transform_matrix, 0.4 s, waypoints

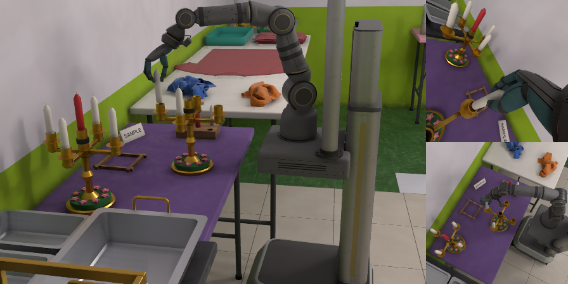R 503 207 1036, 0 0 -100, 88 47 0, 14, tips 13 26 104, 20 52 105, 5 53 105. Camera -139 1783 1460, 26 -89 -36, -96 -27 -4
matrix: -0.467 0.884 -0.002 0.503 0.884 0.467 0.002 0.207 0.003 -0.001 -1.000 1.036; gripper: 0.014; thumb: 0.013 0.026 0.104; index: 0.020 0.052 0.105; middle: 0.005 0.053 0.105

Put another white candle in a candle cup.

matrix: -0.459 0.888 0.017 0.500 0.888 0.459 0.002 0.206 -0.006 0.017 -1.000 1.028; gripper: 0.000; thumb: 0.014 0.040 0.100; index: 0.019 0.048 0.104; middle: 0.005 0.045 0.102
